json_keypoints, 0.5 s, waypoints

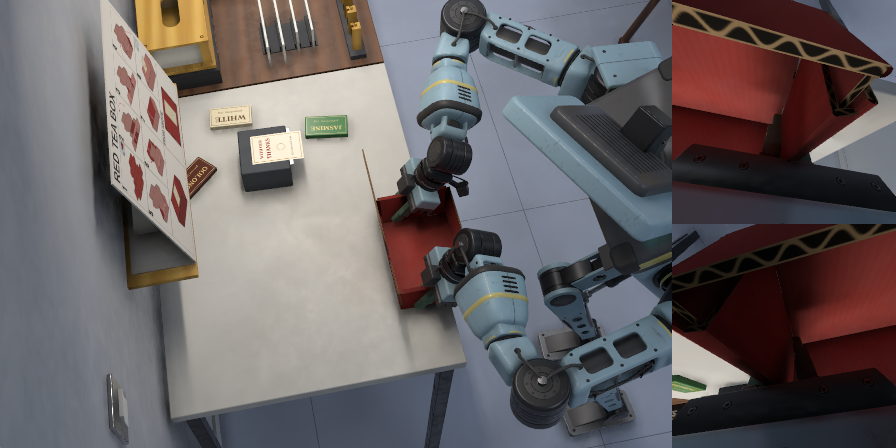R 533 -184 828, 51 0 -86, 0 100 0, 25. L 530 33 824, 50 1 -87, -1 100 0, 9. Base. Camera 766 784 2468, -5 -51 -86, -98 18 -5
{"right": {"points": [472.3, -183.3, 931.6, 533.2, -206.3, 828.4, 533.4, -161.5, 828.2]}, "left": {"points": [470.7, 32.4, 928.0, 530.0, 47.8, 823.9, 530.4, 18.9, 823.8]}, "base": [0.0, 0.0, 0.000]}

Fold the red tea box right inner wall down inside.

{"right": {"points": [473.7, -192.8, 927.1, 535.1, -202.3, 823.9, 535.1, -182.3, 824.0]}, "left": {"points": [469.2, 32.0, 921.2, 531.4, 42.9, 818.6, 531.5, 22.9, 818.5]}}
